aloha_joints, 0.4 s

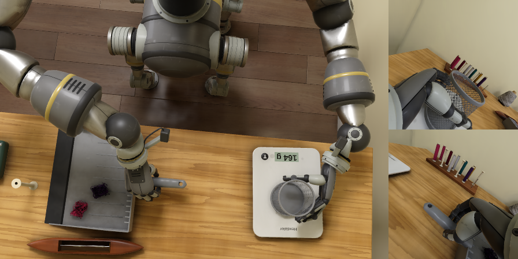R joints 91 28 -92 95 -139 56 -103, 666 8 52, -3 21 -98, 99 13 0, 21, tips 14 21 105, 19 55 105, 5 54 105, -10 52 102, -23 50 91. L joints 28 37 2 79 110 -40 7, 674 333 78, 37 -91 -19, -93 -38 1, 81, tips 13 10 103, 18 -88 105, 4 -84 106, -10 -84 103, -23 -81 89. Torso joints 198. Camera 714 98 1022, -19 -1 -98, -9 100 1
[0.486, 0.647, 0.038, 1.376, 1.927, -0.701, 0.123, 1.00, 0.013, 0.010, 0.103, 0.018, -0.088, 0.105, 0.004, -0.084, 0.106, -0.010, -0.084, 0.103, -0.023, -0.081, 0.089, 1.586, 0.489, -1.603, 1.652, -2.420, 0.979, -1.797, 0.26, 0.014, 0.021, 0.105, 0.019, 0.055, 0.105, 0.005, 0.054, 0.105, -0.010, 0.052, 0.102, -0.023, 0.050, 0.091, 0.198]

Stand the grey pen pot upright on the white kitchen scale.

[0.487, 0.647, 0.038, 1.375, 1.927, -0.701, 0.122, 1.00, 0.012, 0.023, 0.096, 0.018, -0.104, 0.094, 0.004, -0.100, 0.099, -0.010, -0.099, 0.097, -0.023, -0.097, 0.079, 1.585, 0.489, -1.604, 1.654, -2.420, 0.979, -1.797, 0.54, 0.013, 0.011, 0.104, 0.018, 0.070, 0.105, 0.004, 0.068, 0.105, -0.010, 0.066, 0.102, -0.023, 0.065, 0.092, 0.198]
